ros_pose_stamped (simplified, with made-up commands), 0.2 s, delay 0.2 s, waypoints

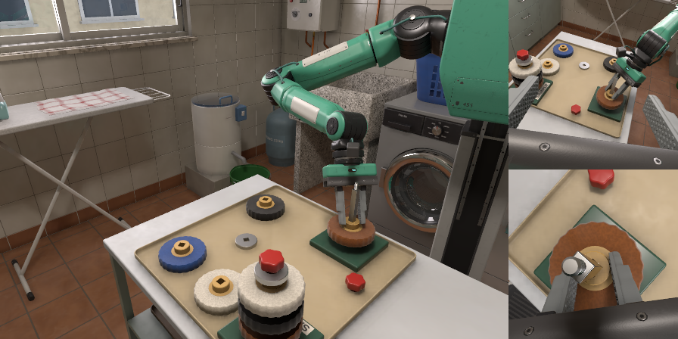R 513 -215 79, 42 33 -85, 61 -79 0, 33. L 592 79 392, 5 -93 -36, -100 -4 -4, 110. Base. Camera 1185 -3 533, -73 -52 -44, -58 82 -1
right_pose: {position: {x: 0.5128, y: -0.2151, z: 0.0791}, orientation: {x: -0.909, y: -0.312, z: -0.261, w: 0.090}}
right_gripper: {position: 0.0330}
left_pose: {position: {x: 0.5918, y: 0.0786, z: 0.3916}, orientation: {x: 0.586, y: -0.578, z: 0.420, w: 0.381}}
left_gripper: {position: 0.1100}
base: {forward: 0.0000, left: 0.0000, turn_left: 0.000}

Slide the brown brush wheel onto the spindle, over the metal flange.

right_pose: {position: {x: 0.5123, y: -0.2155, z: 0.0782}, orientation: {x: -0.911, y: -0.309, z: -0.258, w: 0.089}}
right_gripper: {position: 0.0510}
left_pose: {position: {x: 0.5921, y: 0.0784, z: 0.3915}, orientation: {x: 0.586, y: -0.578, z: 0.420, w: 0.381}}
base: {forward: -0.0004, left: -0.0004, turn_left: 0.000}
